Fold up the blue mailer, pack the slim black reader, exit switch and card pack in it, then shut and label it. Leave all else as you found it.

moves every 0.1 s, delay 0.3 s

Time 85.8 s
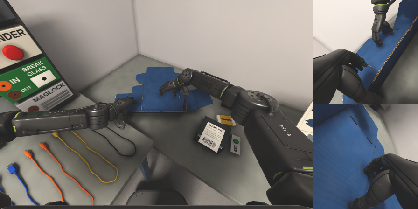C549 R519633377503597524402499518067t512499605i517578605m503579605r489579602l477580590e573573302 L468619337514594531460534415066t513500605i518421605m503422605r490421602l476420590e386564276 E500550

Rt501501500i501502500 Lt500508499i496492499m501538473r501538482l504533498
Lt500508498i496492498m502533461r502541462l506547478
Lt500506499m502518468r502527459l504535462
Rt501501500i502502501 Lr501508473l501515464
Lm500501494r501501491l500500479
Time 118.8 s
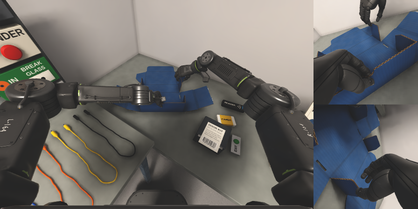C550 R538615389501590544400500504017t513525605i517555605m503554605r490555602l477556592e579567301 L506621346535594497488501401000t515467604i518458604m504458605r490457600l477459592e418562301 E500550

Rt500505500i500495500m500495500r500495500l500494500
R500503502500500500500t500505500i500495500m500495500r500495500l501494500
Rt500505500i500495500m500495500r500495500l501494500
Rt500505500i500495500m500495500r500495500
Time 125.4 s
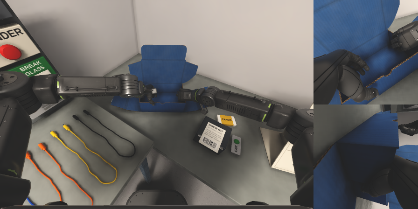C550 R537629366504571570400500507000t507534604i519543605m502544605r490544603l475544592e605573282 L492608345531595496486500401050t513493604i518429605m504431605r490429602l476429593e406552295 E500550

L438497521501503510500l500499500
L439504528502502511500
L439508530502501511500
L438511530502501510500
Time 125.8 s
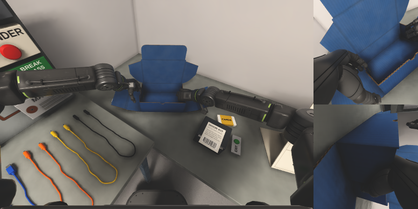C550 R537629366504571571400500507000t507534604i519543605m502544605r490544603l475544592e605573282 L472603347522597495480500402062t512498604i517423605m503423605r490423602l477422590e395547286 E500550

L437513528502500509500e490501489
L437516524502500508500
L439524520502500507500
L445531516
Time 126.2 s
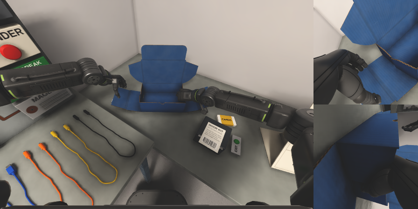C550 R537629366504571570400500507000t507534604i520543605m502544605r490544603l475544592e605573282 L452606357511599497479499402062t512498604i517423605m503423605r490423602l477422591e391547282 E500550

L462527510501500504500
L479517505
hold
hold
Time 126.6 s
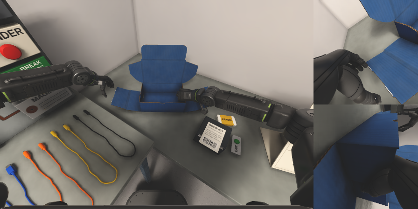C550 R537629366505571570400500507000t507534604i520543605m502544605r490544603l475544592e605573282 L434614363506600498479499402062t512498604i517423605m503423605r490423602l477422591e388550279 E500550

hold
hold
hold
hold
L501498498
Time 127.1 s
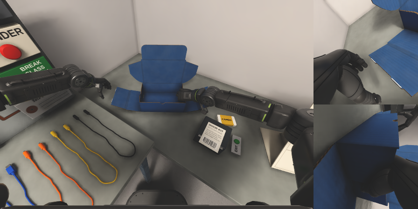C550 R537629366504571570400500507000t507534604i520543605m502544605r490544603l475544592e605573282 L431616364504600499479500402062t512498604i517423605m503423605r490423602l477422591e388551279 E500550

hold
L501498498
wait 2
L502512500500500498500
L502524501500500497500
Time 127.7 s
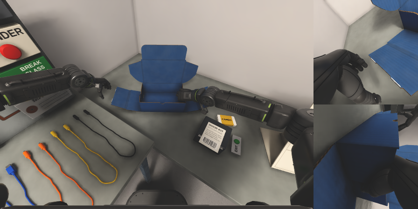C550 R537629366504571570400500507000t507534604i520543605m502544605r490544603l475544592e605573282 L432616363504600499479500402062t512498604i517423605m503423605r490423602l477422591e388550279 E500550

L502535501499501496500
L504535501499501496500
L513516501499504495500
L523493501499508494500e506500507
L529472500500512493500e504492505
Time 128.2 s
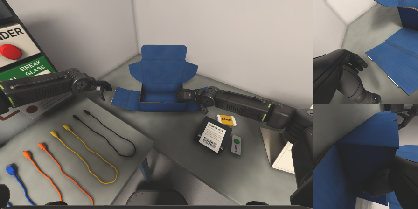C550 R537629366505571570400500507000t507534604i520543605m502544605r490544603l475544592e605573282 L432623364507600498478500402062t512498604i517423605m503423605r490423602l477422591e389555280 E500550

L530462499502516492500e501490502
L530460498504518491500
L528463497505520491500i502500500
L527470497505521492500
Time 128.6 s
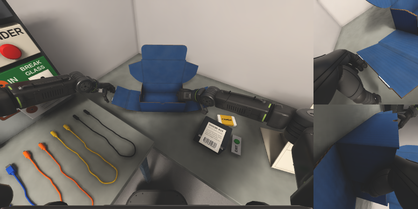C550 R537629366505571571400500507000t507534604i520543605m502544605r490544603l475544592e605573282 L438621364514599496470501405062t512498604i516424605m503423605r490423602l477422591e390554282 E500550

L527477497506522493500
L527483498507523495500
L528485498507523495500
L527488498508523496500
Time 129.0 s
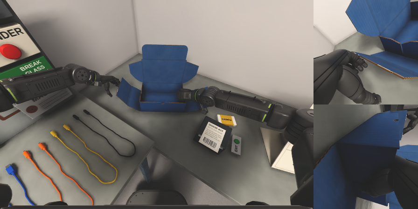C550 R537629366505571571400500507000t507534604i520544605m502544605r490544603l475543592e605573282 L447610363522598497451509413062t512498604i518424605m503423605r490423602l477422591e390554282 E500550

L527490498508523496500
L526492499509523497500
L526493500510522497500
L526495499510522497500i500499500
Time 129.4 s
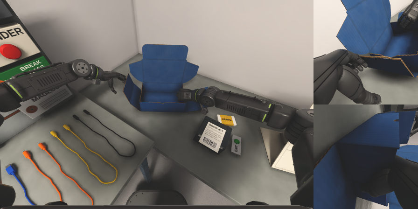C550 R537629366504571571400500507000t507534604i520544605m502544605r490544603l475543592e605573282 L456605363527596499432518429062t512498604i518424605m503423605r490423602l477422591e392558284 E500550

L527497499510522497500e518511514
L527500500510522497500
L529502500510522497500
L529504500510522497500
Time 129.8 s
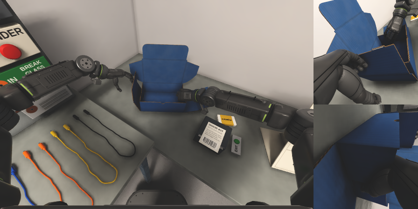C550 R537629366504571571400499507000t507534604i520544605m502544605r490544603l475543592e605573282 L464603363530595502417527451061t512498604i518424605m503423605r490423602l477422591e397562287 E500550

L528504500509521497500
L521503500507516498500i500497499
hold
hold
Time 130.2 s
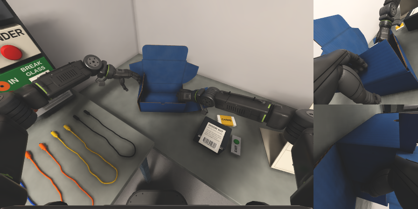C550 R537629366504571571400500507000t507534604i520544605m502544605r490544603l475543592e605573282 L472604363534594504409534475061t512498604i517425606m503423605r490423602l477422591e404567292 E500550

Li501494500
hold
Li501493500
hold
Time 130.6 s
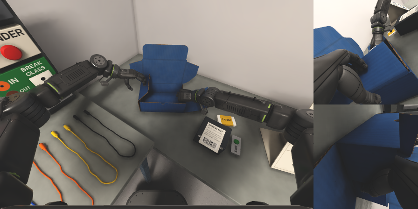C550 R537629366504571571400499507000t507534604i520544605m502544605r490544603l475543592e605573282 L476605363536593505408537487060t512498604i517427605m503423605r490423602l477422591e407568294 E500550

hold
Li501495499
L505504500499502500500
R503507499 L512510500500507499500
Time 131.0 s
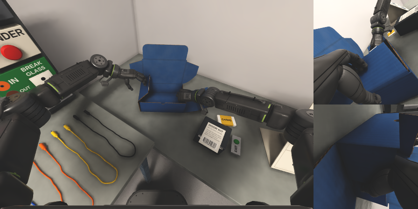C550 R537629366504571571400499507000t507534604i520544605m502544605r490544603l475543592e605573282 L477605363536593505408537487062t512498604i518424605m503423605r490423602l477422591e407568294 E500550

L518519501500511498500
R503506500 L522527501500513497500
R503505500 L521532500500511499500i500497500
L517535499500508504500i500500501
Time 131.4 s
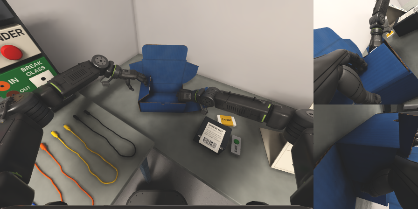C550 R537629366504571571400500507000t507534604i520543605m502544605r490544603l475543592e605573282 L479607363538592503408538492062t512498604i518422605m503423605r490423602l477422591e411570296 E500550

R502504500 L511530499500504507500i499503501e521505508
R502504500 L506520499500502506500i499504500e513500506
hold
hold
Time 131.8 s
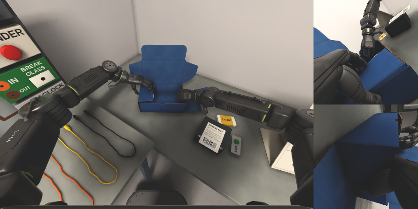C550 R537629366505571571400500507000t507534604i520543605m502544605r490544603l475544592e605573282 L484617363537593499407537502064t512499604i518420605m503424605r490423602l477422591e420574299 E500550

Lt500498500
L501500500
Rt508528486i497489494 L501501500500500501500i500505500r500503500l500502501
Rt507526488i497490495m501493496r500496498 L501503500500500502500i500507500r500505500l500505501
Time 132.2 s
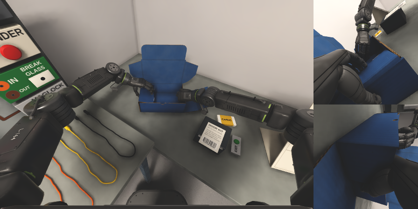C550 R537629366505570571400500507000t508534604i520543605m502544605r490544603l475544592e605573282 L485619363535594499406535503063t512499604i517423605m503423605r490423602l477422591e421574299 E500550

Rt507524490i498491496m501494497 L501505499500500504500i500502500
Rt507522491i499492497 L501506499500500506500t500491501i500504501m500502500r500505500l500504500
L500506499500500507500t500489501r500503500
Rt507521491i498493497 L499505499500500507500i500505500m500503500
Rt507520492 L499505499500500507500
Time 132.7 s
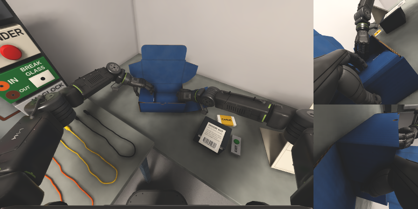C550 R537629366505571571400500507000t507534604i518544605m502544605r489544603l475544592e605573282 L485620363532595499405532503061t512498604i517425605m503423605r490428602l477427592e422573300 E500550

Rm501495497l501498499 L499505499500500506500t501494500
Rt506520492i500493497 L499505499500500506500t501494500i500505500m500502500r500502500l500502500
Rr501497499 L499504499500500506500t501494499i500505500r500503500
R502503501 L499504499500500507500i500506500m500502500r500503500l500503500
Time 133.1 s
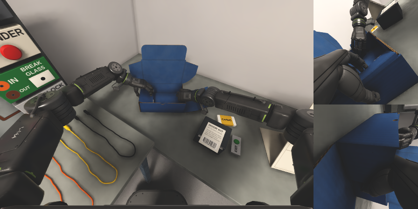C550 R537629366505571571400500507000t507533604i517544605m503544605r489544603l475544592e605573282 L484621363525597499403525503053t512493605i517428605m503426605r490430602l477428591e422572300 E500550

R502502501 L498504499501500507500t500494500i500506500m500503500r500504500l500503500
R502501501 L498504499501500507500t500494500i500507500m500503500r500504500l500503500
R502500501 L498505500505500507500t501493500m500504500r500504500l500503500
R502500501t505519493r500496498 L498505500510500506500t501491499i500506500m500504500r500503500l500503500
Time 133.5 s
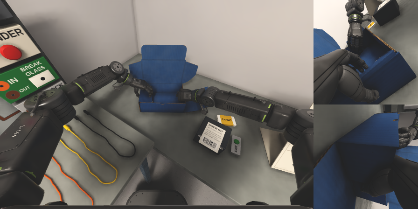C550 R537629366505571571400500507000t507534604i518544605m503544605r490545603l475544592e605573282 L483623363518598499402518503048t513490604i517430605m503428605r490432602l477431592e423570301 E500550

R501499501 L498505500514499506500t501490499i500507500m500504500r500503500l500503500
R501499501 L498505499516499506500t500490498i500508499m500504499r500503500l500503500
L497506499517499506500t500490498i500510498m500505499r500504500l500504500
R500499500 L497506500517499506500t500490498i500511498m500505499r500504500e485493495
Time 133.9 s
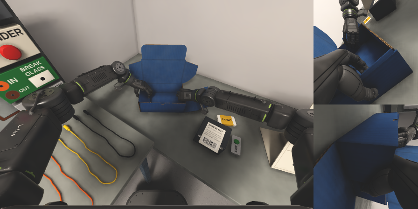C550 R537629366505570571400500507000t507533604i518544605m503544605r490544603l475544592e605573282 L482624363511599505401510504039t513485604i517434605m504432605r490436602l477435591e420569300 E500550

L497507500517499506500t501491499i500510499m500504500r500504500l500503500e487493496
L497507501517498506500t501491499i500510499m500504500r500503500l499503500
L498508501517498506500t501490498i499511498m500504500r500503500l499503500
Ri499493497m501495498l500498500 L497510501516498505500t501489497i499512497m500504499r500503500l500504500
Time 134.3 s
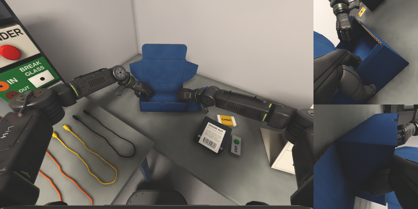C550 R537628366505570571400500507000t508534604i518544605m503544605r489544603l475544592e605572282 L481626364504597523400503504025t513477603i518440605m504438604r490441602l477439591e414567298 E500550

Lm500504499r500503500
L498506500506499502500t502490498i500510498r500503500l500503500
L499504500m500502500
Rt504518492m500494497l500497499
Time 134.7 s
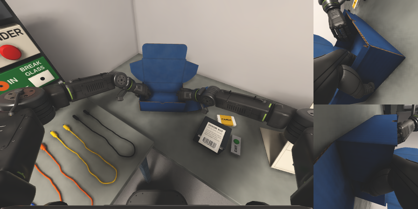C550 R537628366505570571400500507000t508534604i518545605m503545606r489544603l475544592e604573282 L480627365497591540400497501018t512474603i517444604m504443604r490444602l477443591e410565297 E500550

Lt503489497i499509498m500502500r500502500l500502500
Lm500502500r500503500l500502500
hold
Lt503488497i500510498m500502500r500504499l500501500
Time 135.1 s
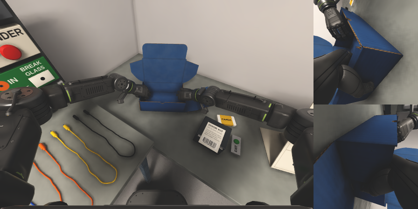C550 R537628367505570571400500507000t508534604i517545605m504545606r489544603l474543593e604573282 L480628365496590544400496501015t512473603i518446604m504445604r490446602l477445592e410565297 E500550

R500499499
Rt503518493l501498499
Lt503487496m500502500r500504499l500501500
hold
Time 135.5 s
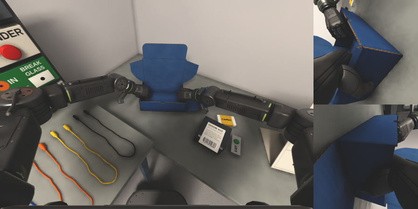C550 R537628367505570571400500507000t508534604i517545605m504544606r489544603l474543592e604572282 L480628365496590544400496501013t512473603i517447605m504446604r489448603l477447591e410565297 E500550

hold
L500501500500500499500t505477491i499514495m500504498r501505498l500501500
L501499501500501498500t506470485i499518492m500506497r501506498
L501498500500502496500i499519492m500507497
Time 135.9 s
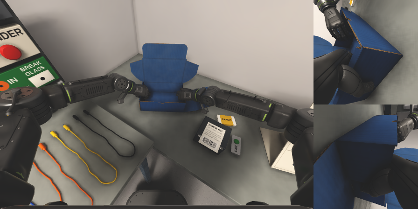C550 R537628366505570571400500507000t507534604i517545605m504544606r489544603l475543592e605572282 L480628365496590544400496501012t512472603i518448605m504447604r489448603l477448591e410565296 E500550

R499499498 L500497500500502496500t506469483i499520491m500508497r501507497l500502500
L500496499500502496500t506469483i499521491m500508497
L499496499500502496500
Rt502518493 Ll500502500
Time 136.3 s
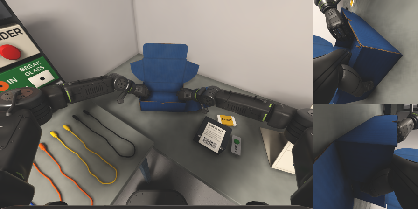C550 R537628366505570571400500507000t507534604i517545605m504544606r489544602l475543592e605572281 L481627365499590544400498502009t512470603i518449604m503448604r490449603l477448591e410566295 E500550

hold
hold
hold
hold
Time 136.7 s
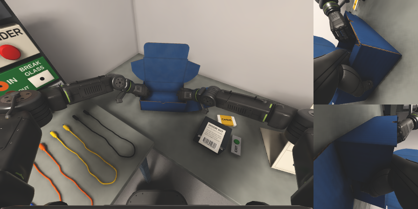C550 R537628366505570571400500507000t507534604i517545605m504544606r489544602l475543592e605572281 L481627365503590543400501504008t511469603i515449604m503448604r490449602l476450592e409567295 E500550

hold
L499499498
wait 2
L499498499t508470484m501508496
hold
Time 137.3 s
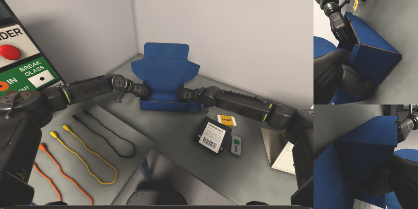C550 R537628366505570571400500507000t507534604i517545605m503544606r489544602l475543592e605572281 L480627365503590543400502505008t511469603i515449604m503449604r490449602l476450592e409567295 E500550

hold
L500500499500498500500t507476489i502515494m500506497r500505498
L500502498501498502500t506481493i502513496m500505498
L500503498501497503500t506485494i502511496m500504498r500504498
L501504498501497504500t505487496i501509497m500503499l500501500
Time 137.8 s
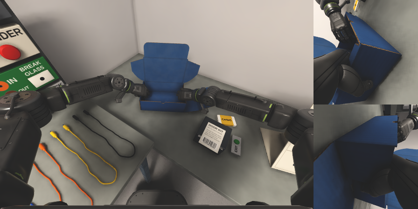C550 R537628366505570571400500507000t507534604i517545605m503544606r489544602l475543592e605572281 L480626365503590543400502505008t511469603i515449604m503449604r490449602l476450592e409567295 E500550

L501504498501497504500t504489496m500502499r500503499
R500499499 L501504498500497504500t504490497r500502499
Rt501518493r501498499 L500504498500498503500t504491497i500507497m500501499
Li500507498
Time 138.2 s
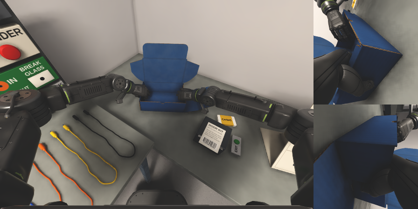C550 R537628366505570571400500506000t507534604i517545605m504544606r489544602l475543592e605572281 L480627365499590544400498502009t512471604i518449605m503449604r490449602l477450592e409566295 E500550

L499503498500499501500t504491498i500506498r500501500
L499503498t504492498
hold
hold
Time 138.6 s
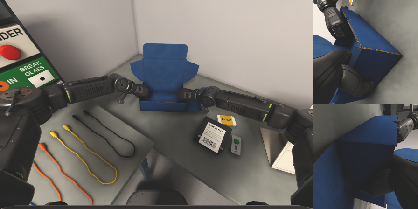C550 R537628366505570571400500506000t507534604i517545605m503544606r490544602l475543592e605573282 L480628365496590544400495500010t512472604i518449605m503448604r489449602l477451592e410565296 E500550

hold
L499500499500501498500t504483493i499510496m501503499r500503499
L499497500500502496500t506471486i499517493m501506498r500504498
L498497500499503495500t506468483i499519492m501508497r501505498
L499496500500503495500t506469483i498519491m500508497l501502499
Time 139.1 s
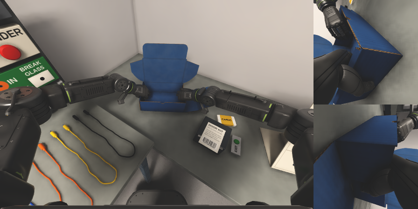C550 R537628366505570571400500507000t507534604i517545605m503544606r490544603l475543592e605572282 L480628365495589545400495499010t512472604i518449605m503448604r489449602l477451592e410565296 E500550

L499496499500502495500i498520491m500508497l501504499
L499496499500502496500t506470484
L499498499500501497500l500503499
Lm500508496
